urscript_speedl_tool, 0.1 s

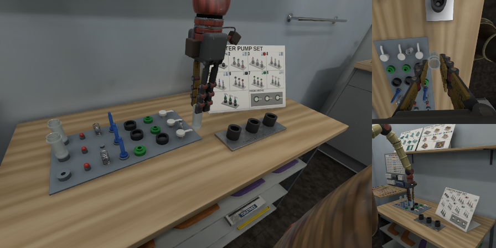R 49 221 424, -1 100 -1, 49 0 -87, 28. Base. Camera 397, 3 57 82, 100 -6 0

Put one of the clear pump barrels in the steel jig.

speedl(in_tool([0.230, 0.033, 0.025, 0.00, 0.00, 0.00]), a=5)
rq_move(204)
set_base([0.000, 0.000, 0.00])
